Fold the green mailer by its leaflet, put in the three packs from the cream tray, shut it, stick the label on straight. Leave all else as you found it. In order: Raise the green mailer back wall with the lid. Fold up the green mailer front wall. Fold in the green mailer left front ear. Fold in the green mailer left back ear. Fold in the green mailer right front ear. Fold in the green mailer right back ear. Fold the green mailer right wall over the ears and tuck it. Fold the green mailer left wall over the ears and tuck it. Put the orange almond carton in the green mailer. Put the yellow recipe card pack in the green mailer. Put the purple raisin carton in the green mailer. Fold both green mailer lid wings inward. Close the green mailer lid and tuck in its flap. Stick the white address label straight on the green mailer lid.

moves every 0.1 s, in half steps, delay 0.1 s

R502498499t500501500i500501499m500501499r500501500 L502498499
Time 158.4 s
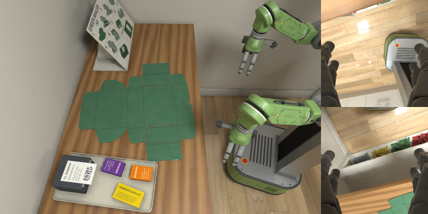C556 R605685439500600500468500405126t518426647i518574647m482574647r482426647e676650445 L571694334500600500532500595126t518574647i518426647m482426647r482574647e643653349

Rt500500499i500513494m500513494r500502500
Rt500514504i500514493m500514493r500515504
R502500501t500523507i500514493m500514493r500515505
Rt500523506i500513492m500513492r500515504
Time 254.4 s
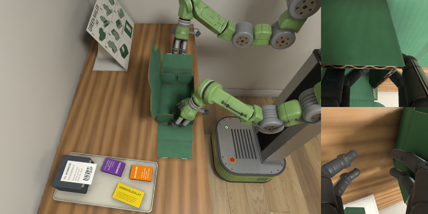C556 R522693459485593466500465406055t518465646i518535646m482535646r482465647e600667465 L518712372455589502495500400000t517503645i518489645m482494641r482508642e614691361

hold
hold
hold
R498494488500500498500
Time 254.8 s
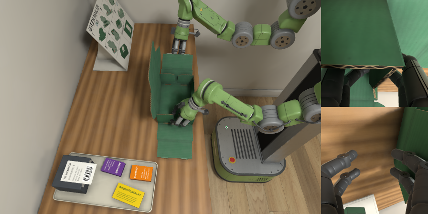C556 R522694459485593466500466406055t518465646i518535646m482536647r482465647e599667465 L518712372455589502495500400000t517503645i518489645m482494641r482508642e614691361

R496488476500500496500
R493480462498500494500m500500499
R493478452496500494500
R493476446492498498500
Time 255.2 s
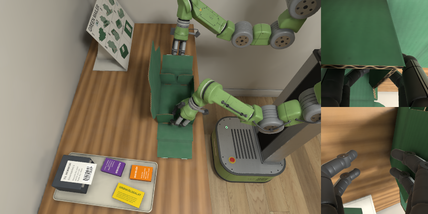C556 R521690453487593465499465406055t518465646i518535646m482535647r482465647e597664463 L518712372455589502495500400000t517503645i518489645m482494641r482508642e614691361

R495482444488498500500
R495494444484498500500
R495504444484498500500
R495516444484498500500
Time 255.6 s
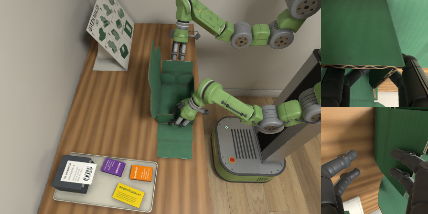C556 R520688441488590457500457410054t518465646i518535646m482535646r482465647e596667461 L518712372455589502495500400000t517503645i518489645m482494641r482508642e614691361

R497524446486500500500
R497532450492500500500i500502501
R497540454496500500500
R497546462
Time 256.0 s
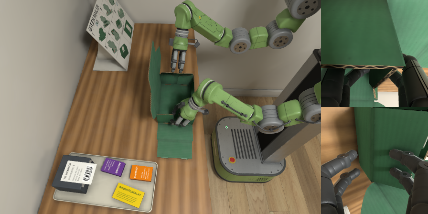C556 R520692430488586450501450413051t518465646i518531646m482536646r482465647e596673458 L518712372455589502495500400000t517503645i518489645m482494641r482508642e614691361

R499548472498500500500i500506501
R502546484500500500500i500505501
R504540494502500500500 L498522502500500500500
R502532498 L496522502500500496500
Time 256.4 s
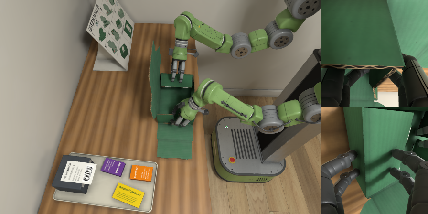C556 R520701425488586450501449414058t518464646i518538647m482536646r482464647e598678456 L518712372455589502495500400000t517503645i518489645m482493641r482508642e613691361

R500522500i500499500 L496524500500500490500
R498514500t500503500i500496500m500496500r500505500 L494524500500500482500
Rt500507499i500490499m500491499r500510499 L494524500500500476500
Rt500506499 L494526500499500472500
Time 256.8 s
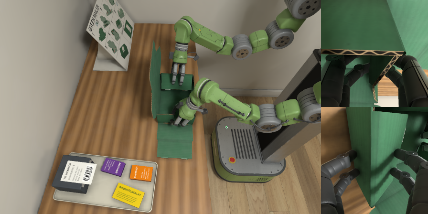C556 R521704426488586450501450414058t518465646i518539647m482535646r482465647e599679456 L518712372464593502495500400000t517503645i518489645m482493641r482507641e607688362

Rm500494499r500507498 L494526500499500470500t503499497
Rt500502500i500498499m500499500r500504499 L494526500497500468500t504499496
Rt500500501i500501500m500502501r500502500 L494526500497500470500t505499495
Ri500502500m500503501r500501501 L496522496500500476500t505496495
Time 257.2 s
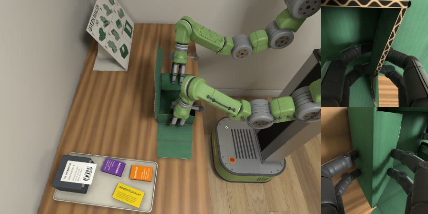C556 R520705426488586450501450413051t518467646i518534646m482530646r482467646e599679456 L517714373484599501495500400000t519506644i518491644m482493641r482507641e596680363

R500500498t500499500m500503500r500500501 L500520494500500482500t503491496
Ri500501500 L502518494
Rt500499500i500501500m500502500r500499500 L502518496
R500502498i500501500
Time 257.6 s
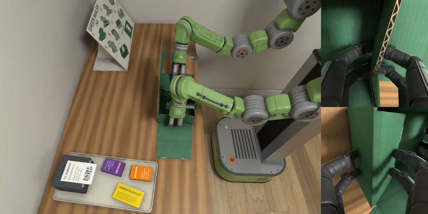C556 R520705426488586450501450414055t518466646i518537646m482533646r482466647e599679456 L517714372493600501495500400000t522506643i518491644m482493641r482506640e593678363

Ri500501500
hold
R500504498502500500500t500502500i500497500m500497500r500504500
R500508500508500500500t500506499i500492500m500492499r500509499
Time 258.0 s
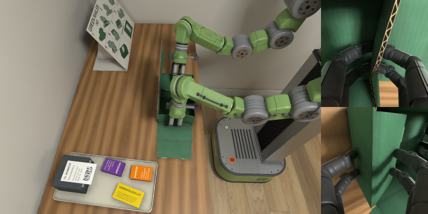C556 R520705426488586450501450413057t518465647i518538646m482534646r482465647e599679456 L517714372493600501495501400000t522506644i518491644m482493641r482506640e593678363

R498512500512502500500t500507498i500490499m500491498r500510498
R498514498518502500500t500506499i500490499m500491499
R500512498522502498500i500493499r500506499
R500512498526502497500
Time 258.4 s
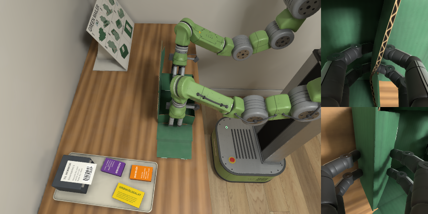C556 R520707426488591461500461408043t518472645i518531646m482528646r482472645e599678454 L517714372493600501495500400000t522506644i518491644m482493641r482506640e593678363

R498512498526502499500i500497500
R498510498524502500500i500497500r500503500
R498506500520502498500t500505499i500492498m500492498r500508499
R500506502518502498500t500507499i500490498m500490498r500510498
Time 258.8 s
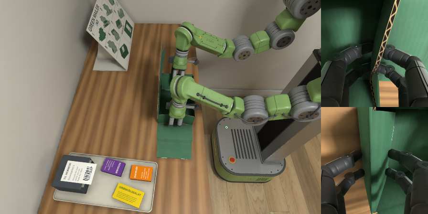C556 R520708427489597477498476403038t518474645i518528645m482525645r482475645e598676450 L517714372493600501495501400000t522506644i518491644m482493641r482506640e593678363

R500506502518502500500t500508499i500489498m500489498r500511498
R498504502518502500500t500508499i500489498m500489498r500511498
R498502500516502500500t500508498i500489497m500488497r500513497
R500500500514502500500t500509498i500489497m500488496r500514496
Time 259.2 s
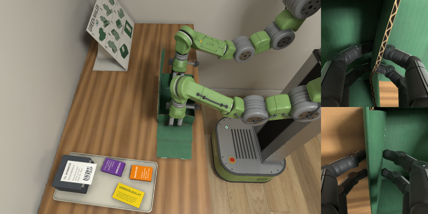C556 R520709428489599489497489401022t518481645i518519644m482518644r482481644e598674448 L517714372493600501495501400000t522506644i518491644m482493641r482506640e593678363

R500502502514502500500t500509498i500489497m500487496r500515496
R500502502514502500500t500509497i500488496m500485495r500515494
R500504504514502500500t500509497i500486496m500484495r500516494
R498506504516502498500t500510496i500485495m500483494r500517493
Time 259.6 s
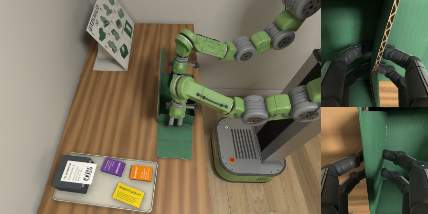C556 R520709428489599498495498400020t518483645i518519644m482517644r482483645e598673446 L517714372493600501495501400000t522506644i518491644m482492641r482506640e593678363

R498506504514502498500t500511496i500484495m500482493r500518492
R500506506510502500500t500512495i500483494m500481493r500520491
Ri500482494m500480492r500521490 L502518498498500496500
Rt500513494i500481494m500479492r500522490
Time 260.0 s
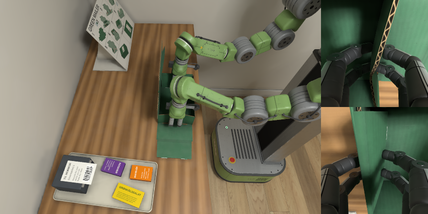C556 R520709428489599504495504400019t518483645i518518643m482517644r482483645e597672444 L517714372494600501495501400000t522506643i518491644m482492641r482506640e593677363

Rt500514493i500480493m500478491r500524489
Rt500515493i500479493m500477491r500525488
Rt500516493i500478492m500476490r500526487
Rt500517492i500477491m500475489r500527486
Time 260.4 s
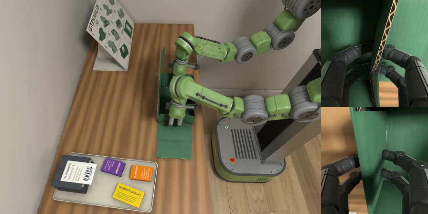C556 R520709428489599504495503400019t518483645i518518644m482517644r482483645e597672444 L517714372494600501495501400000t522506643i518491644m482492641r482506640e592677363

Ri500476490m500473488r500528485
Rt500518491i500475490r500529485
Rt500519491i500474489m500472487r500529484
hold
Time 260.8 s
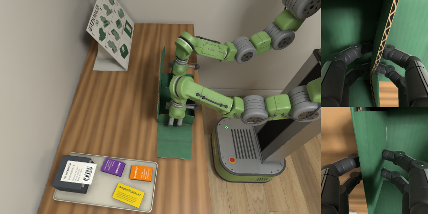C556 R520709428489599504494503400018t518484645i518518643m482517644r482484645e597672444 L517714372494600501495501400000t522506643i518491644m482492641r482506640e592677363

hold
Ri500478491m500475489
Ri500484494m500480491r500526485
Rt500513493i500488496m500483493 L504518498
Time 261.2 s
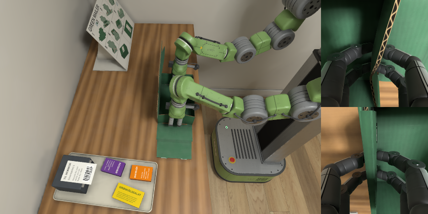C556 R520710429489599505494505400004t518489643i518509641m482509641r482489643e597673444 L517714372494600501495500400000t522506644i518491644m482493641r482506640e592677363

Ri500487495m500483492
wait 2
Lt500498498i500501499m500504499r500498500
Lt499510499i500494499m500494499r500507501
Lt499508497r500506499
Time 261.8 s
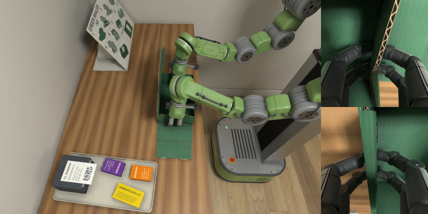C556 R520710429489599505494505400004t518489643i518509642m482509642r482489643e597672444 L517714372494600500495500400000t522507643i518491644m482492641r482507641e593677363

Lt499509498i500494499m500494499r500506499
R500500498 Lt500513500i500492500m500492500r500508500
Lt501518503i500489503m500491501r500510502
Lt502520507i500487504m500492502
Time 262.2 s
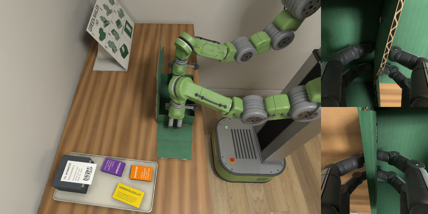C556 R520710429489599505494505400004t518489643i518509642m482509642r482489643e597672444 L517716372495600500495500400010t521515639i518489639m482484640r482516640e593677363

hold
hold
Li500495503
Rm500483492
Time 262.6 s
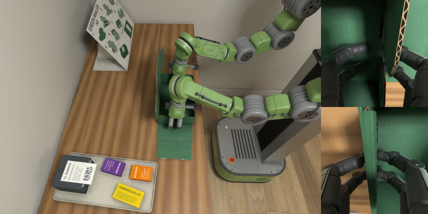C556 R520710429489599505494505400004t518489643i518509642m482509642r482489643e597672444 L517714372494600500495499400031t522526643i518479643m482478642r482522642e592677363

Ri500487495 Li500498503
Rt500510494i500490496m500487494r500519490 Lt496503504i500496504m500495505r500505505
Rt500503498i500497499m500495498r500507497 L504510494t496497503i500499503m500497505r500503505
Rt500499500i500501500m500501500r500499500 L504504490t497493503i500500503
Rt500499500r500499500 L502494486t499497501m500503501r500497501
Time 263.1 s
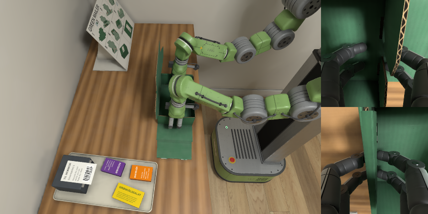C556 R520710429489599505494505400005t518489643i518510642m482510642r482489643e597672444 L517714372495600500495500400030t519525646i518478645m482474646r482526646e592676363

Rt500498500i500501500m500501500r500498500 L500480486t500496500m500505500r500495500
Rt500498500i500502500m500502500r500498500 L500460490500500506500t500499500i500501500m500501500r500499500
Rt500493501i500507501m500507501r500493501 L502442496500500508500t500490497i500512496m500512496r500488496
Rt500486502i500516503m500517503r500486502 L504432498500500508500t500499500i500501500m500502500r500498500
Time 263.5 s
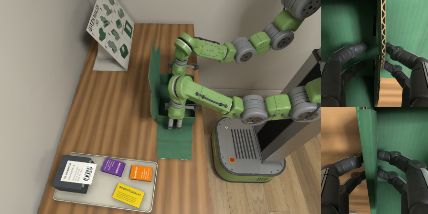C556 R520710429490599506494505400010t518486643i518512642m482512642r482486643e597673444 L516708369493600500495500400025t519520646i518480647m482478647r482522647e592674362

Rt500487503i500515504r500486503 L506432500500502508500t500496499i500507498m500507498r500493498
R502494502498500498500t500491502i500511503m500511503 L506436504500508508500t500504502i500495502m500497502r500503502
R500486502496500496500t500496501i500506501m500505501r500495501 L506446510502516508500
R500472502492500496500m500503501 L510464518502534506500
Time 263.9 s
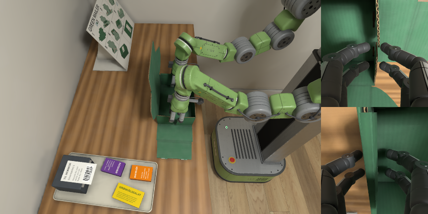C556 R520709429490599505494504400039t518472646i518527646m482528646r482472646e597671444 L517695370487599501491500400018t519518646i518484646m482483646r482517646e593668362

R500458502492500496500i500502500r500498500 L515484528500552504500
R500444502 L519494532500562502500
R500438504498500498500t500499500 L519494534502564502500
R502444516498498498500 L517494534502564502500
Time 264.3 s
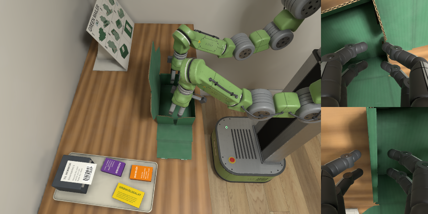C556 R520700429493600500494500400042t518471646i518529646m482530646r482470646e594665445 L519691376486599507455500411023t519519647i518481647m482481647r482519647e596666363

R505458530496498498500 L517496536500564504500
R505486536494500498500 L515500540498564506500
R503506534 L511500546494564510500
R502516522498500498500 L509504548494562510500
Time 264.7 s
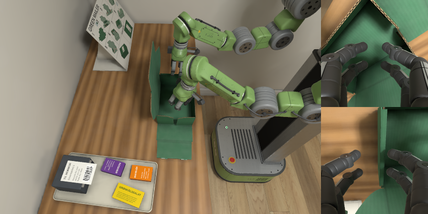C556 R520694435494600497495497400043t518470646i518529646m482530646r482470646e594662449 L522691384487598513419497441023t519520647i518481647m482481647r482520647e598665365

R502514508 L509504548492562512500
Ri500499501 L509506546492562512500
R502512502 L507504546494560512500
Rm500501501 L505504538494548510500
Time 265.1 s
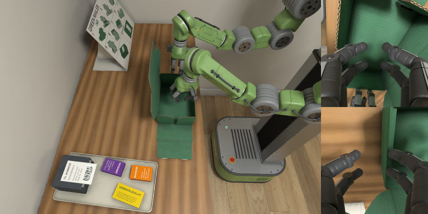C556 R520695436494600496495495400045t518470646i518531646m482529646r482470646e594662449 L524692394485598514402487483023t519520647i518481647m482481647r482520647e600665368

Ri500498502 L503506530498536508500
L495516526508520502500
L487530528518508496500
L475548537528504491500
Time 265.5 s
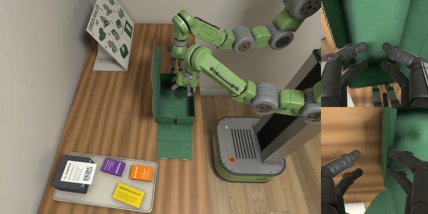C556 R520695436494600495495495400045t518470646i518531646m482530647r482470646e594662449 L523695401485597519401484505023t519520647i518481647m482481647r482520647e599668369

L471560545534504489500
Ri500497501 L479554546530504491500
L491540542524502496500
L499530536518500500500
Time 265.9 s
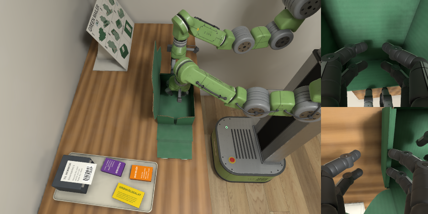C556 R520695436494600495495495400044t518470646i518530646m482529647r482470646e594662449 L519706410493592539401490506023t519520647i518481647m482480647r482520647e594673369

Rm500502500 L501526532514500500500
Re502510498 L501522526508500500500e506502502
L502514520506500500500e502510502
R504514502e514482500 L502506514e498518502
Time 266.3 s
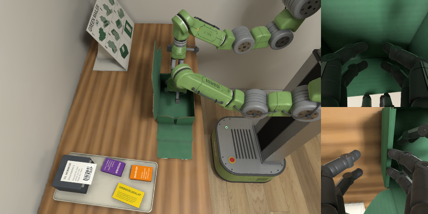C556 R520695436495600495495495400044t518470646i518530647m482530647r482470646e594662449 L519711417494588546401490506023t519520647i518481647m482480647r482520647e595675369

R504518502e514482500 L502502510e496516504
R504520500m500499500 L502500514e498502504
R504524502 L504502516
R504528502 L500500516
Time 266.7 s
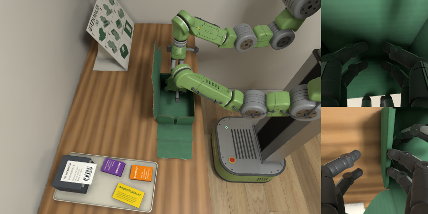C556 R520695436494600495495495400043t518470646i518529646m482531647r482470646e595659449 L519711419493588547401490505022t519520647i518481646m482480647r482520647e595677370

R504530502 L500500512
R504532504 L500500508i500498500
R504532504i500499503
Ri500500504
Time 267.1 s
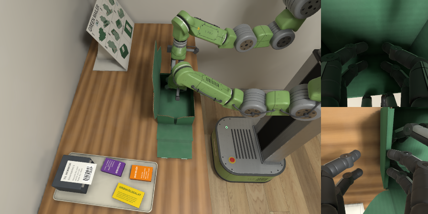C556 R520696436494600494495494400042t518470646i518529644m482530647r482470646e595660450 L519711421493588547401490505023t519520647i518481646m482480647r482520647e594677371

L498500502
Ri500501505
hold
Ri500502505 L500500502i500499501
Ri500502505 Li500500501
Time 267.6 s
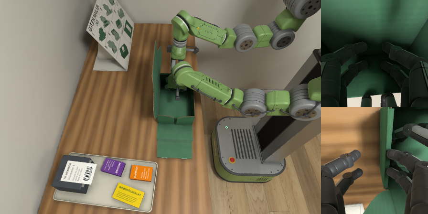C556 R520695436494600493495493400042t518470646i518528645m482530647r482470646e595659450 L519711421493588547401490505024t519520647i518480646m482480647r482520647e594677371

hold
Ri500503505
R504530504 L500500500t500505500i500495500m500495500r500506500
R504526504 L500498494t500511500i500488500m500489500r500513500
R504518504i500504504 L498494486t500515500i500480499m500485500r500519500
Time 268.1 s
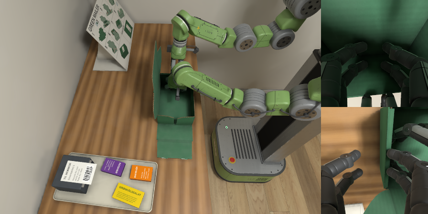C556 R520695436495600493495493400043t518470646i518529647m482530647r482470646e595659450 L519711421493588547401490505028t519522647i518478647m482478647r482522647e594677371

R504508502 L498490478i500487500r500512500
R504496500 L497478468494498500500i500494500r500505500
R504486498 L499462456486498502500
R504480496 L501454456482498502500i500501500
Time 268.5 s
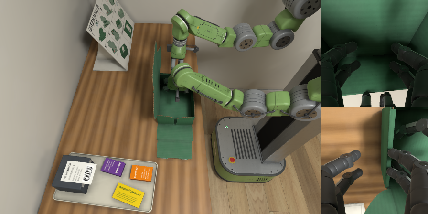C556 R520694437495600495495495400045t518470646i518532650m482530647r482470646e595658449 L518708416493589545401490505056t519535647i518464647m482465647r482536647e594675369

R504480498i500499498 L503456462482498500500
R504486500i500498497 L501470474488500500500
Ri500498497 L500486488494500500500
hold
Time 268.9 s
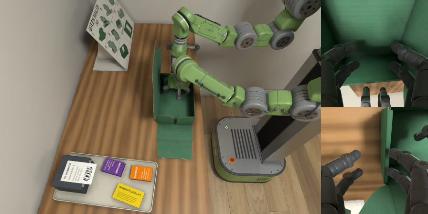C556 R520691436495600496495496400044t518470646i518531648m482530647r482470646e595656449 L518700409491593536401489505055t519535647i518464647m482465647r482535647e593671369

L502500500
hold
R502498500
Rt500502500i500497499m500497500r500502500 L504496498498500500500
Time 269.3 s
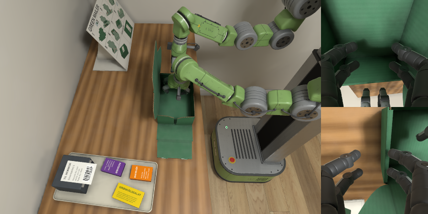C556 R520691436495600497495496400044t518470646i518530647m482530647r482470646e595656449 L518700408492593535401489505055t519535647i518464647m482465647r482535647e593671369

Rt500507500i500494499m500495500r500505500 L506484488492500502500
Rt500504500i500495500m500495500 L510468476484498506500
Rt500504500i500496500m500495500r500504500 L515448458476496508500
R504498498500498500500t500504500i500496500m500495500r500504500 L519434444470490509500
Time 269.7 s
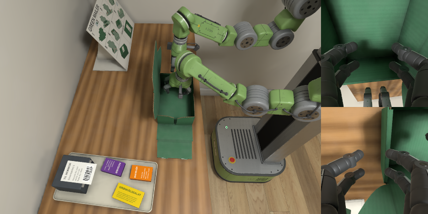C556 R520691436495600497495496400034t518475646i518525646m482525647r482475646e595656449 L520694403488596525401486505055t519535647i518464647m482465647r482535647e595668369

R510496492500488504500i500496500r500504500 L513442432478478500500
R516494486498476506500t500505499i500492498m500492498r500508498 L505458426492466492500
R522492476498460510500t500501500i500499500m500499500r500501500 L498472418504456486500
R527490467498444512500t500503499i500494498m500494498r500505498 L494478414510448484500
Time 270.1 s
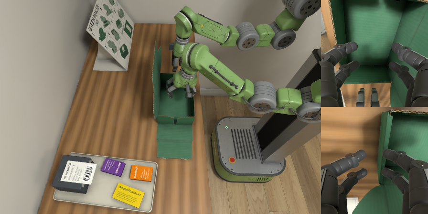C556 R522690434491599494512496401023t518480646i518519645m482519646r482480645e598657449 L521685387487598515402489483055t519535647i518464647m482465647r482535647e596660366

R533490463498438514500t500509497i500488496m500487495r500512496 L492482414512444482500
R533488463496438514500t500499501i500502501m500502501r500499501 L494482416514444482500
R533488463496438514500 L494484414514444484500
R531490463498438514500i500508503 L492482414512444486500
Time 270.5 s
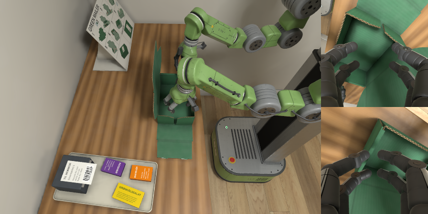C556 R529688425485598487555498417020t518481646i518517645m482517646r482483645e606659448 L519681369493598520417505445055t519535647i518464647m482465647r482535647e593654357

R529496459506440512500e520512492 L492482410508444486500
R527502453514442512500e514510484 L490482408506442488500
R525508449522442512500e512510476 L490482406504442490500
R525508445526444511500e511506474 L490482404504442490500
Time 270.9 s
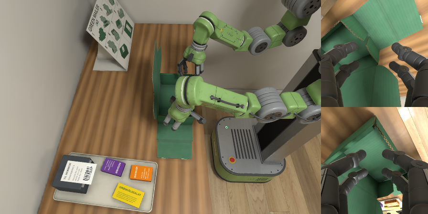C556 R534688416481598489585510448025t518479647i518521647m482520647r482480646e611661445 L517678350493597523447516416055t519535647i518464647m482465647r482535647e591648348

R525510443528444511500 L492478404504442490500
R523510448526446511500e513508474 L492480410502444490500
R519510458522456510500e510512480 L495484428502454492500
R515506472516468508500 L495488450500468494500
